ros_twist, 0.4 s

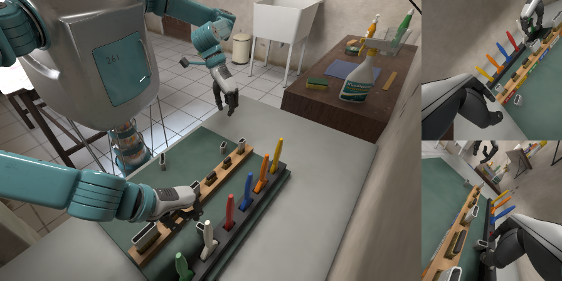R 543 -310 97, 16 2 -99, 55 83 10, 16, tips 15 25 124, 15 69 126, 7 44 74. L 474 49 157, 0 0 -100, -92 38 0, 14, tips 15 -26 124, 15 -68 125, 6 -43 74. Base. Camera 714 -502 562, -35 66 -67, 89 45 -3

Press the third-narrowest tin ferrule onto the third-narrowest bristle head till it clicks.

right_twist: {linear: {x: 0.040, y: 0.035, z: -0.027}, angular: {x: -0.08, y: -0.04, z: 0.70}}
right_gripper: {position: 0.016}
right_thumb: {thumb_x: 0.000, thumb_y: 0.000, thumb_z: 0.000}
right_index: {index_x: 0.000, index_y: 0.000, index_z: 0.000}
right_middle: {middle_x: 0.000, middle_y: 0.000, middle_z: 0.000}
left_twist: {linear: {x: 0.000, y: 0.000, z: 0.000}, angular: {x: 0.00, y: 0.00, z: 0.00}}
left_gripper: {position: 0.014}
left_thumb: {thumb_x: 0.000, thumb_y: 0.000, thumb_z: 0.000}
left_index: {index_x: 0.000, index_y: 0.000, index_z: 0.000}
left_middle: {middle_x: 0.000, middle_y: 0.000, middle_z: 0.000}
cmd_vel: {linear: {x: 0.000, y: 0.000}, angular: {z: 0.000}}
